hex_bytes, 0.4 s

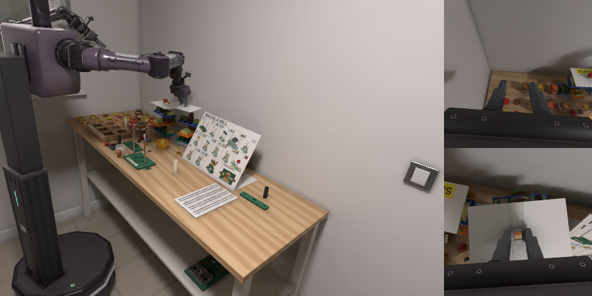R -179 433 1583, 21 91 37, 87 0 -49, 22. L -768 196 1934, 59 62 52, 66 0 -75, 37. Base. Camera 721, 4 40 92, 99 -10 0

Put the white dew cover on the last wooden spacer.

A7B845941800800800D957FE7FF7FB800800800AA0800800800
